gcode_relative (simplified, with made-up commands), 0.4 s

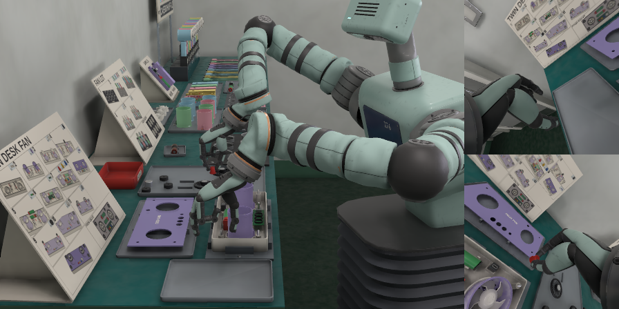R 493 -190 118, 1 -1 -100, 95 -32 1, 2, tips 13 29 104, 13 49 105, 6 37 56. L 569 219 132, 0 0 -100, -100 0 0, 36, tips 13 -6 104, 13 -73 105, 5 -36 62. Base. Camera 781 1331 618, -21 -93 -29, -98 22 -1

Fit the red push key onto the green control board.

T1 G91 G1 X-44.0 Y94.9 Z-7.2 A-0.3 B-0.1 C29.2 S0.2
T2 G91 G1 X0.0 Y0.0 Z0.0 A0.0 B0.0 C0.0 S36.2
